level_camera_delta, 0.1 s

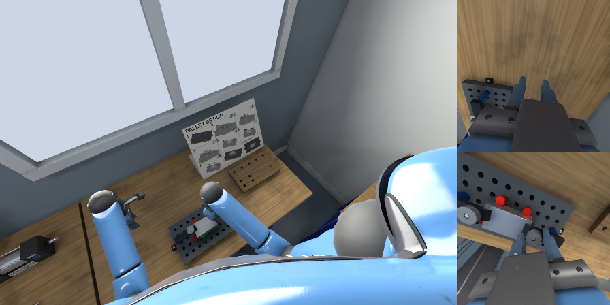R -56 794 238, 0 100 0, 39 0 92, 38. L -390 780 199, 0 100 -1, -55 1 84, 34. Base. Camera 901, 0 82 57, 100 0 0

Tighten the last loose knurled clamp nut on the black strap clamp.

R500500500500449500500 L500500500 B500500500
